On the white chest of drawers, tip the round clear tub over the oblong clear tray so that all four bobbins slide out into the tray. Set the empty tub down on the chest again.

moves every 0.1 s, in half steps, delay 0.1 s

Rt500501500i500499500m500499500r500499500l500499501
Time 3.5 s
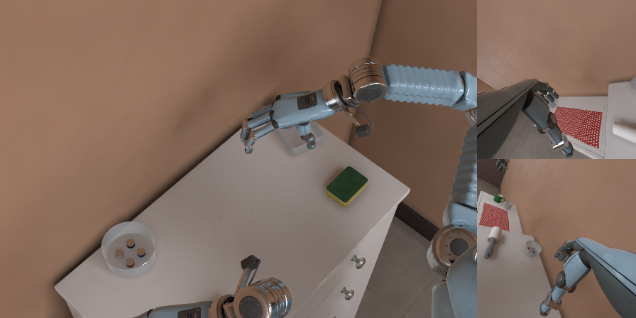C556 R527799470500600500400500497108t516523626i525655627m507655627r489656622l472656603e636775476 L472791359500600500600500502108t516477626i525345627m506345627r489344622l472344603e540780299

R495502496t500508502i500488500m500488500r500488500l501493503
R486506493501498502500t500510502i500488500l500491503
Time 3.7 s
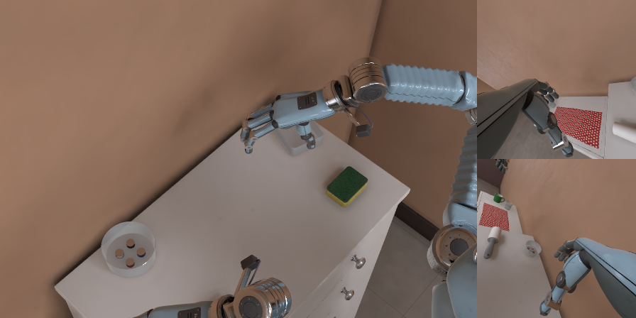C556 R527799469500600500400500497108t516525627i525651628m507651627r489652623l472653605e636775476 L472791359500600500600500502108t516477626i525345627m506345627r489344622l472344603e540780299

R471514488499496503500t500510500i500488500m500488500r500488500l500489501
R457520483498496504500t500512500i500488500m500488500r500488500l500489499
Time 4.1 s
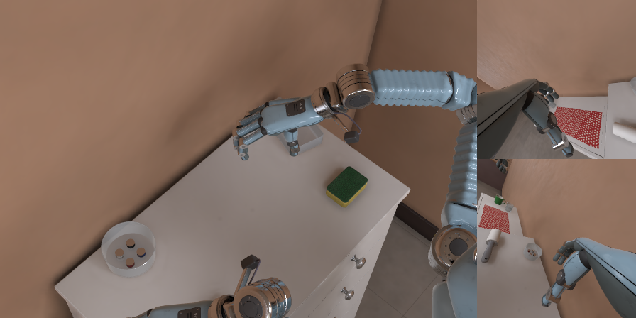C556 R518804466497600499400497494080t516538629i525634627m506634627r489635622l473637606e629775478 L472791359500600500600500502108t516477626i525345627m506345627r489344622l472344603e540780299

R424538469500494507500t500506499i500488500m500488500r500488500l500488500
R419544468500494507500t500504499i500488500m500488500r500488500l500488500
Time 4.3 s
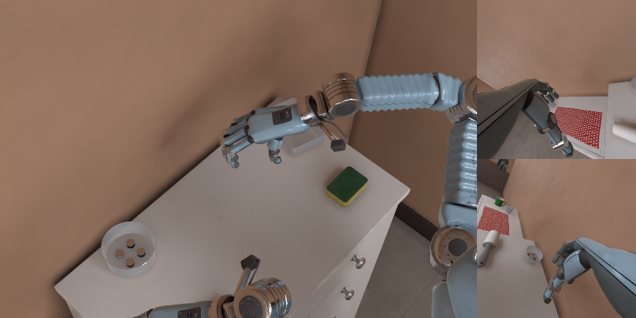C556 R510808463495600499400495492068t516542628i525627627m506627627r489627622l473630606e622776480 L472791359500600500600500502108t516477626i525345627m506345627r489344622l472344603e540780299

R417548466498494508500t500511500i500490500m500489500r500490500l500490500
R417550466499494510500t500511500i500495500m500495500r500495500l500495500
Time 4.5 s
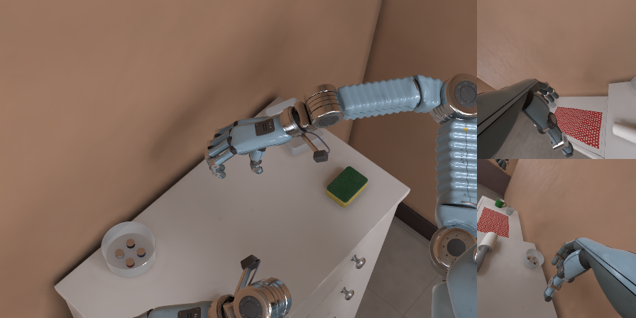C556 R500813459493600498401493489056t516546628i525619627m506619627r489620622l473622606e614777481 L472791359500600500600500503108t516477626i525345627m506345627r489344622l472344603e540780299

R417552466499494510500t500512500i500497500m500497500r500497500l500498500
R417554466498494508500i500499500m500499500
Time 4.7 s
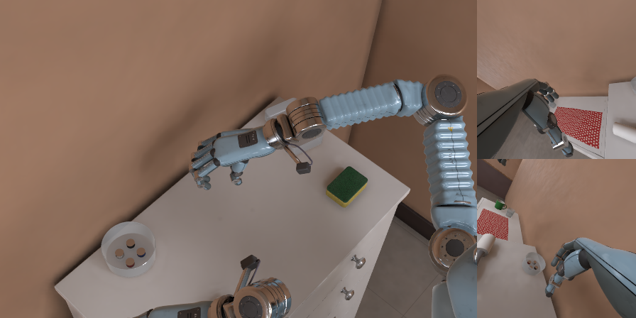C556 R491819455490599498401490487047t516554628i525617627m506617627r489618622l473620606e605780482 L472791359500600500600500503108t516477626i525345627m506345627r489344622l472344603e540780299

R420558469500494507500t500503500i500496500m500497500
R421560471501494509500t500504499i500499500m500499500
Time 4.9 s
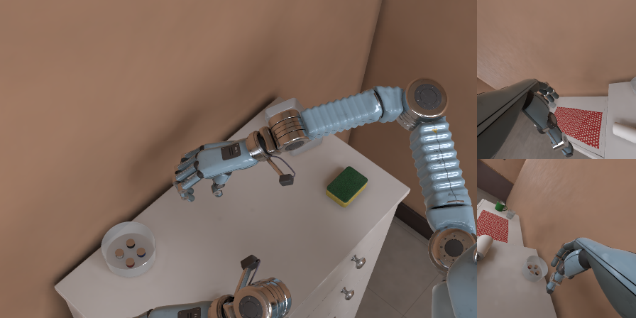C556 R482825452488599497402488485042t516557628i525616627m506616627r489617622l473620606e596784482 L472791359500600500600500503108t516477626i525345627m506345627r489344622l472344603e540780299

R425562471500494507500t500504499
R428564471500496507500t500501500e431536486
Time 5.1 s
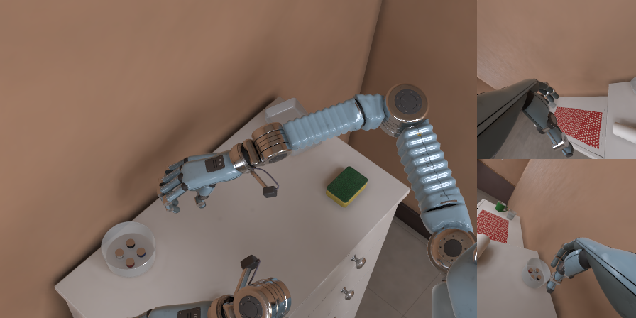C556 R474832449486599497403485482038t516560627i525615627m506616627r489617622l473620606e588788481 L472791359500600500600500503108t516477626i525345627m506345627r489344622l472344603e540780299

R436564476500496507500t500501500i500501500m500501500
R444558477500496507500t500501500
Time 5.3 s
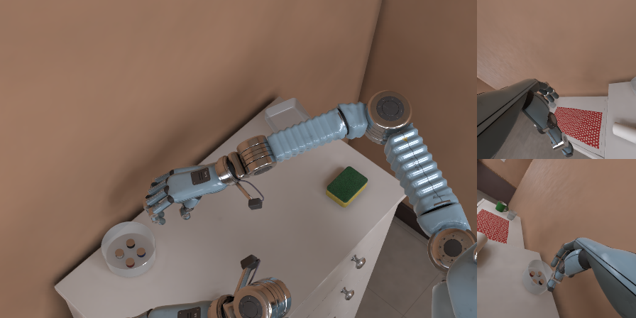C556 R466839446484599496403483481039t516560627i525616627m506616627r489617622l473620606e581792479 L472791359500600500600500502108t516477626i525345627m506345627r489344622l472344603e540780299

R456554484
R466544489
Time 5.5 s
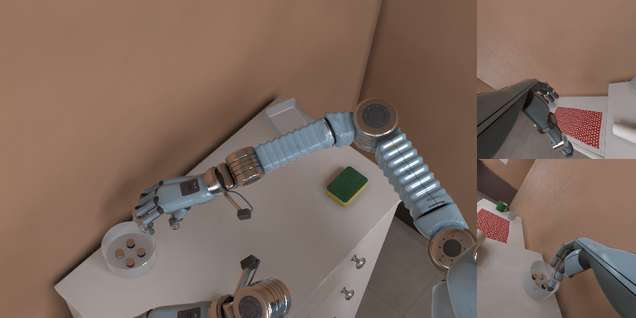C556 R461845444483598496404482480038t516561627i525616627m506616627r489617622l473620606e576796478 L472791359500600500600500502108t516477626i525345627m506345627r489344622l472344603e540780299

R477534494499500503500
R485524496
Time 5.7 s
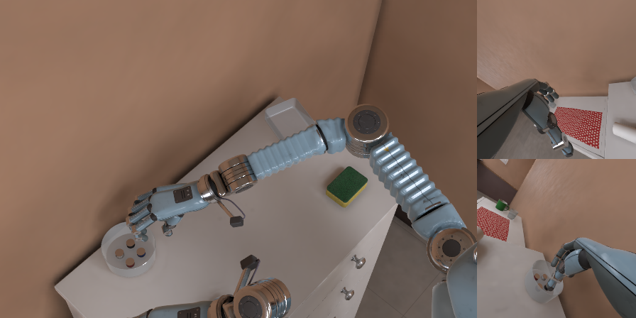C556 R458849443482598495404481480038t516562627i525616627m506616627r489617622l473620606e573799476 L472791359500600500600500502108t516477626i525345627m506345627r489344622l472344603e540780299

R493514497501500502500
hold
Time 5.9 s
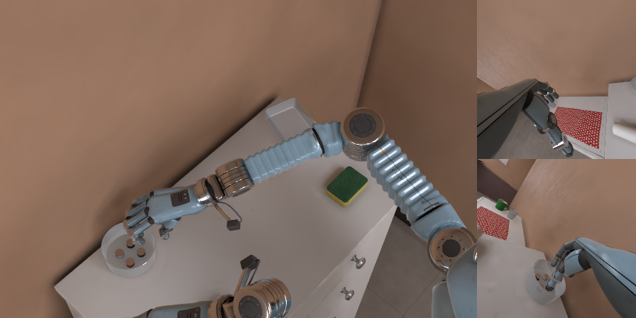C556 R457851442482598496404481479038t516562627i525616627m506616627r489617622l473620606e572800476 L472791359500600500600500502108t516477626i525345627m506345627r489344622l472344603e540780299

R500500500
hold
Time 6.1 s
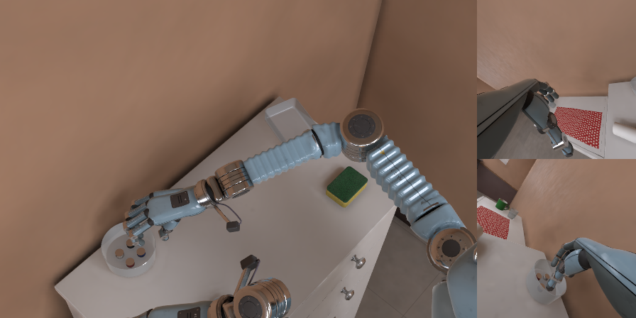C556 R457851442481598496404481479038t516562627i525616627m506616627r489617622l473620606e572800476 L472791359500600500600500502108t516477626i525345627m506345627r489344622l472344603e540780299

hold
R500506500
R499516498
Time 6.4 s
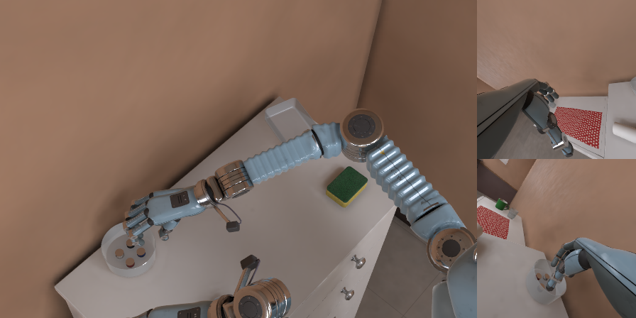C556 R457852442481598496404481479038t516562627i525616627m506616627r489617622l473620606e572800476 L472791359500600500600500502108t516477626i525345627m506345627r489344622l472344603e540780299

R497528499
R496536498
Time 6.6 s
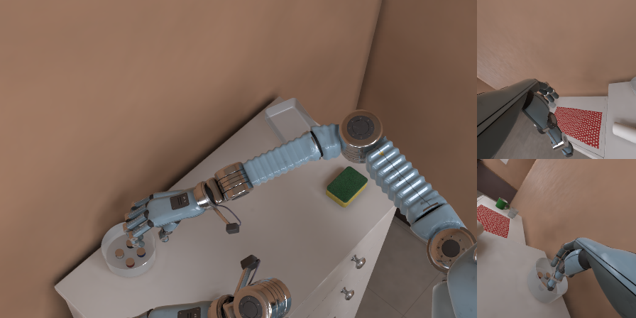C556 R457855442481598496404481480038t516562627i525616627m506616627r489617622l473620606e571802476 L472791359500600500600500502108t516477626i525345627m506345627r489344622l472344603e540780299

R498542497
R500544500t500501500i500499500m500499500r500499500l500499500
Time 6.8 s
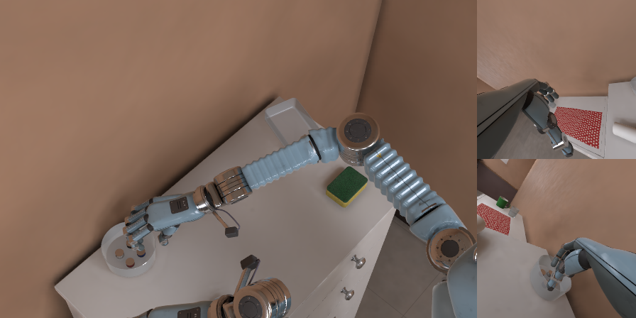C556 R456860442481598496404481479038t516562627i525616627m506616627r489617622l473620606e570804475 L472791359500600500600500502108t516477626i525345627m506345627r489344622l472344603e540780299

R500540500r500497500l500497500
R499532498t500505500i500496500m500498500r500494500l500494500
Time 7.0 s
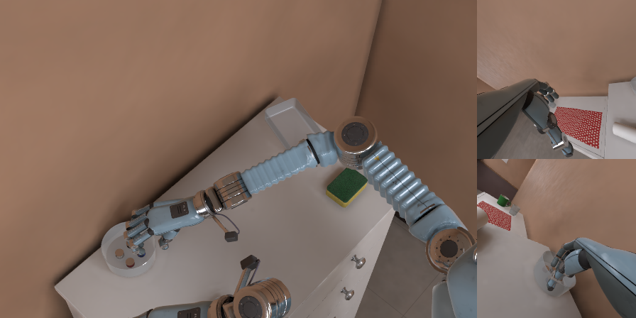C556 R456864442481598496404481479037t516562627i525615627m506616627r489616622l473619606e570807475 L472791359500600500600500502108t516477626i525345627m506345627r489344622l472344603e540780299

R500524500t500504499i500495500m500495500
R502516499m500495500
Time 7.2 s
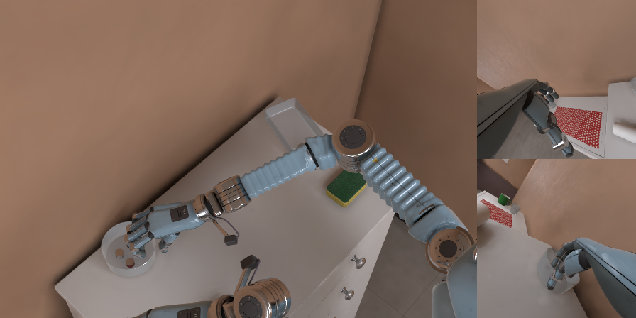C556 R456867442481598496404481479031t516565627i525612627m506614627r489612622l472615606e569809474 L472791359500600500600500502108t516477626i525345627m506345627r489344622l472344603e540780299

R502510499t500503499i500499500m500501500
Rt500506500i500499500m500501500
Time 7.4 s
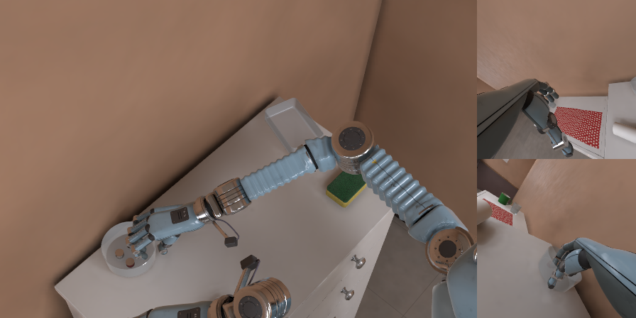C556 R456869442481598496404481479028t517567626i525611627m506612627r489611622l473614606e569810474 L472791359500600500600500502108t516477626i525345627m506345627r489344622l472344603e540780299

Rt500501500m500499500
Rt499501502i500495500m500495500r500495500l500495500
Rt500504500i500495500m500495500
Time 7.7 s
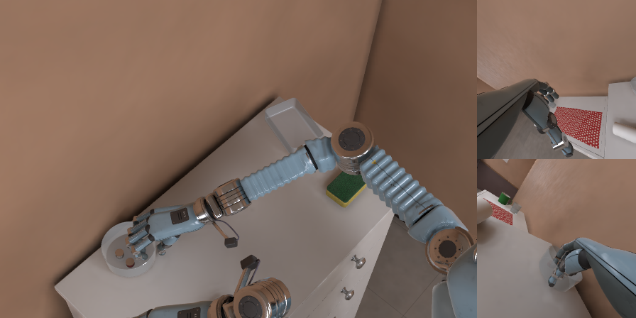C556 R456869442481598496404481479025t517570626i525610627m506612627r489611622l472614606e569810474 L472791359500600500600500502108t516477626i525345627m506345627r489344622l472344603e540780299

Ri500495500m500495500r500495500l500495500
Ri500495500m500495500r500495500l500495500
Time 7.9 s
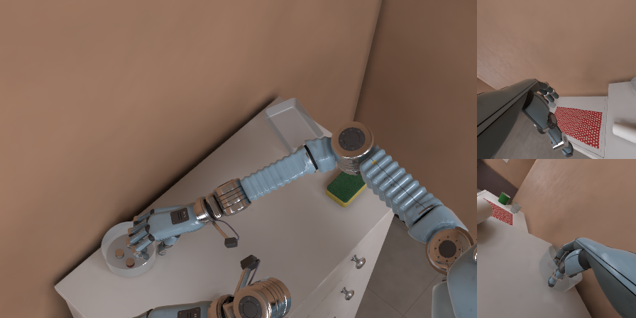C556 R456869442481598496404481479019t516572627i525606627m506608627r489607623l472610606e569810474 L472791359500600500600500502108t516477626i525345627m506345627r489344622l472344603e540780299

Ri500495500m500495500r500495500l500495500
Ri500495500m500495500r500495500l500495500
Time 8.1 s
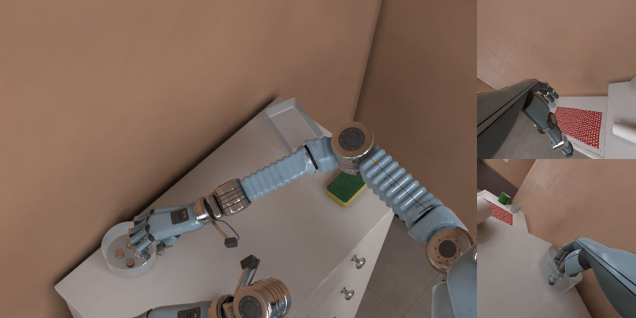C556 R456869442481598496404481479013t517574627i525603627m506605627r489604623l472607606e569810474 L472791359500600500600500502108t516477626i525345627m506345627r489344622l472344603e540780299

Ri500495500m500495500r500495500l500495500
Rt499505499i500495500m500495500r500495500l500495500
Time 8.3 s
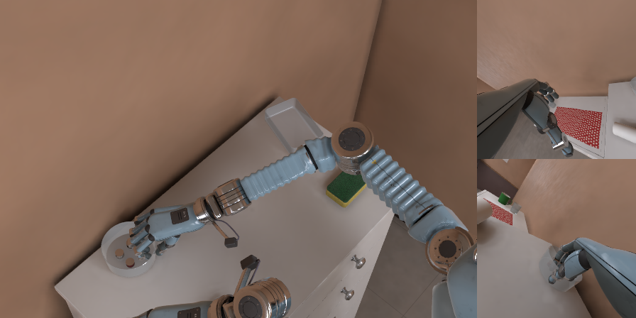C556 R456869442481598496404481479009t517575627i525600627m506602627r489601623l472604606e569810474 L472791359500600500600500502108t516477626i525345627m506345627r489344622l472344603e540780299

Rt499505500i500495500m500495500r500495500l500495500
Rt500501500i500501500m500495500r500496500l500496500
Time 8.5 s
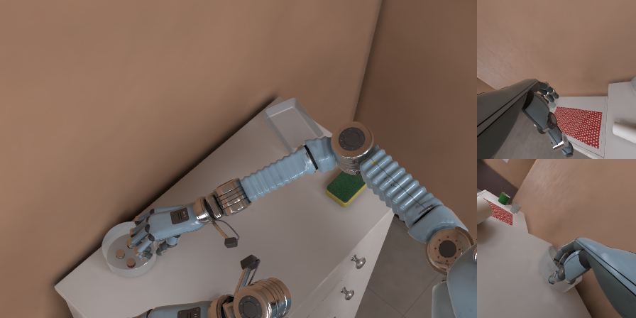C556 R456869442481598496404481479006t516576627i525598628m506599627r489597623l472600606e569810474 L472791359500600500600500502108t516477626i525345627m506345627r489344622l472344603e540780299

Rt500494501i500499499m500501500r500496500l500499500
Rt500499500i499496499m500500499l500499500
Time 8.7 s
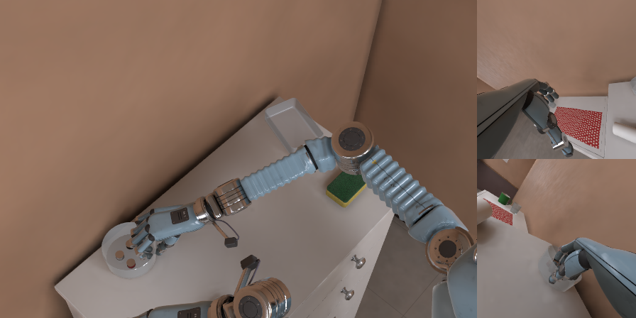C556 R456868442481598496404481479005t516575627i525599628m506596627r489595622l472598606e569810474 L472791359500600500600500502108t516477626i525345627m506345627r489344622l472344603e540780299

Rt500506498i499493498m500499499
Rt501510497i499493498m500497499l500499500
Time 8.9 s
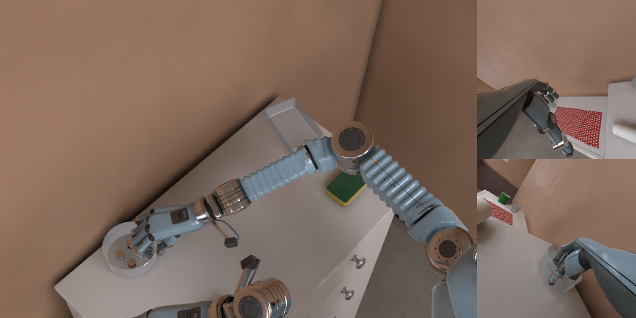C556 R456869442481598496404481479007t516573628i525596627m506597627r489593622l472598606e569810474 L472791359500600500600500502108t516477626i525345627m506345627r489344622l472344603e540780299

Rt501507498i499496499m500499500
Rt501506498i499495499m500499500r500499500
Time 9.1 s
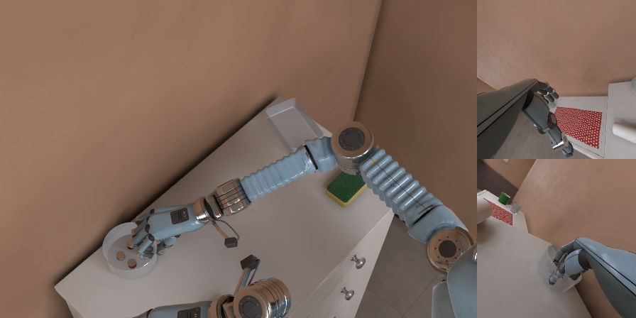C556 R456869442481598496404481479003t516575627i525595627m506595626r489593622l472598606e569810474 L472791359500600500600500502108t516477626i525345627m506345627r489344622l472344603e540780299

Rl500498500
Rt500506497
hold
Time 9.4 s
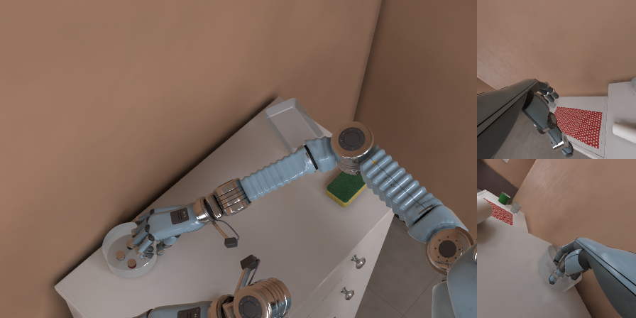C556 R456869442481598496404481479003t516575626i525595627m506595626r489592622l472598606e569810474 L472791359500600500600500502108t516477626i525345627m506345627r489344622l472344603e540780299

R501496502i499494498
R502486503
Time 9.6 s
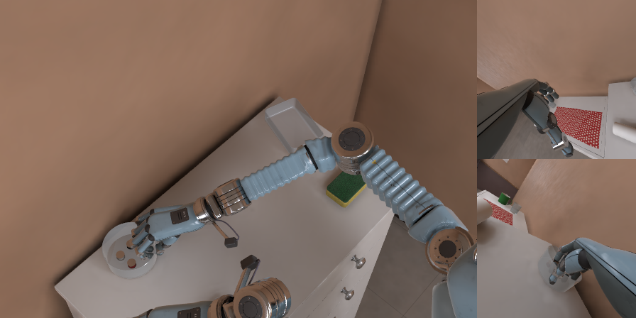C556 R456868442481598496404481479003t516575625i525595627m506594626r489592622l472598606e569809474 L472791359500600500600500502108t516477626i525345627m506345627r489344622l472344603e540780299

R506474506e505474504
R515458512
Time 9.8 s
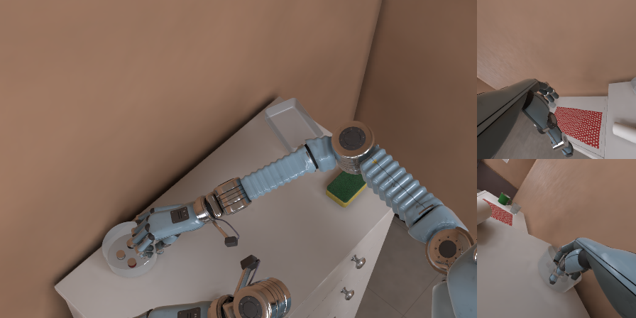C556 R456866442481598496404481479003t516575625i525595627m506594626r489592622l472598607e570807475 L472791359500600500600500502108t516477626i525345627m506345627r489344622l472344603e540780299

R525448519l500498499
R540442531502502499500
